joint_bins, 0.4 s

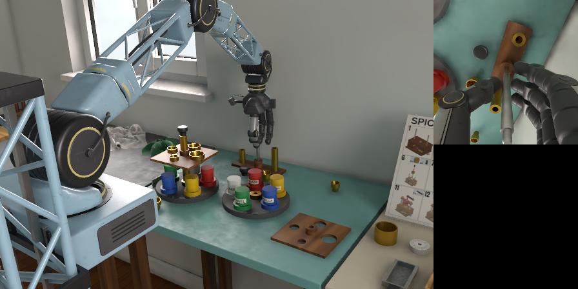R joints -7 62 3 62 -3 57 -5, 919 129 114, 0 0 -100, 96 27 0, 15, tips 0 -20 176, 30 21 178, 0 18 177, -30 21 178. Torso joints 569. Camera -401 -733 713, 73 58 -36, 61 -79 -5

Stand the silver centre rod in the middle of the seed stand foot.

128 128 128 128 128 128 128 0 128 132 127 128 128 128 128 125 127 128 128 128 128
